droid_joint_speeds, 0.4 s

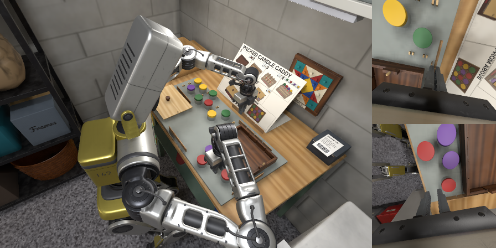R joints 89 36 -76 125 -83 101 -19, 325 -102 119, 0 0 -100, 95 31 0, 18. L joints 105 28 -112 68 -72 81 -36, 557 193 92, 1 -1 -100, 95 31 0, 2. Torso joints 357. Base. Camera 117 -467 818, 15 65 -74, 97 -23 -1

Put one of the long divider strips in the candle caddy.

[0.00, -0.01, 0.00, 0.00, 0.00, 0.00, 0.00, 0.84, 0.07, -0.39, 0.02, 0.25, 0.09, -0.08, 0.62, 1.00, 0.001, 0.000, 0.000, 0.000]
